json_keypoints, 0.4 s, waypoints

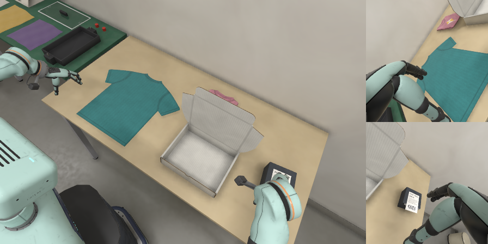R 587 -341 1137, 0 0 -100, 100 0 0, 81, tips 13 -10 103, 18 89 104, 3 90 105. L 320 440 1065, 0 0 -100, -100 0 0, 81, tips 13 10 103, 18 -89 104, 3 -90 105. Base. Camera 266 -297 1745, 39 39 -84, 76 -64 5
{"right": {"points": [587.0, -340.8, 1257.5, 536.9, -340.6, 1137.4, 637.5, -340.5, 1137.6], "thumb": [12.6, -10.4, 103.3], "index": [17.8, 89.0, 104.3], "middle": [3.4, 89.6, 105.3]}, "left": {"points": [320.5, 439.9, 1184.8, 270.1, 440.2, 1064.9, 370.7, 440.1, 1064.8], "thumb": [12.7, 10.3, 103.3], "index": [17.8, -89.0, 104.3], "middle": [3.4, -89.5, 105.2]}, "base": [0.0, 0.0, 0.000]}

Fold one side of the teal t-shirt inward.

{"right": {"points": [587.3, -339.6, 1257.8, 537.3, -339.6, 1137.8, 637.9, -339.6, 1137.9]}, "left": {"points": [320.5, 441.0, 1184.5, 270.1, 441.4, 1064.5, 370.7, 441.2, 1064.5]}, "base": [20.3, 117.1, -0.058]}
